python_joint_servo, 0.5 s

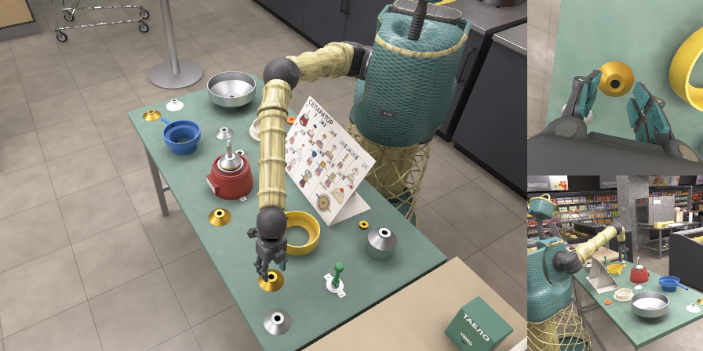R joints 112 12 36 60 -42 -64 -37, 965 -126 74, -1 0 -100, -90 45 1, 54. Torso joints 540. Base. Camera 1599 178 1192, -62 -33 -71, -47 88 0
arm.servo_j([1.948, 0.201, 0.633, 1.053, -0.737, -1.124, -0.646])
arm.gripper.move(0.054)
torso.move(0.540)
base.move(0.000, 0.000, 0.000)

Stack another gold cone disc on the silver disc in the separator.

arm.servo_j([1.948, 0.202, 0.631, 1.058, -0.739, -1.116, -0.643])
base.move(0.000, 0.000, 0.001)
